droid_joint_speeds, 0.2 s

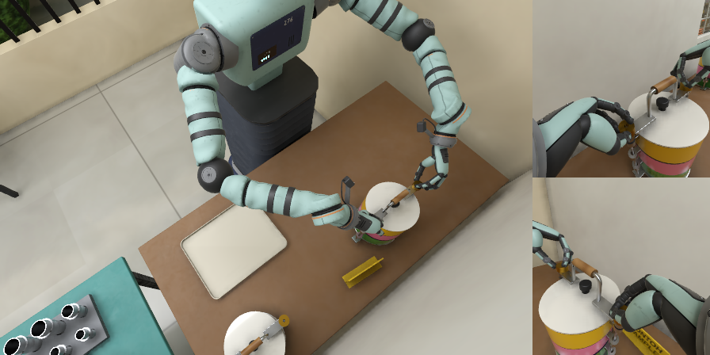R joints 59 40 -47 75 90 -53 46, 613 -87 207, -11 54 -83, 98 22 1, 1, tips 17 35 101, 18 40 101, -2 59 106. L joints 61 42 -52 73 95 -51 42, 616 99 204, -12 -53 -84, -97 23 -1, 7, tips 13 -35 101, 29 -53 105, 1 -57 105. Torso joints 291. Base. Camera 660 -437 1020, -37 22 -90, 61 79 -6

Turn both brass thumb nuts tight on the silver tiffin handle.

[0.00, 0.01, 0.00, 0.01, 0.00, 0.00, 0.01, 1.00, -0.004, -0.010, 0.013, -0.002, -0.013, -0.004, 0.000, 0.014, 0.012, 0.00, 0.01, 0.00, 0.02, -0.01, 0.00, 0.01, 1.00, -0.001, -0.005, 0.004, 0.001, -0.002, 0.005, 0.002, 0.005, 0.001, 0.000, 0.000, 0.000, 0.00]
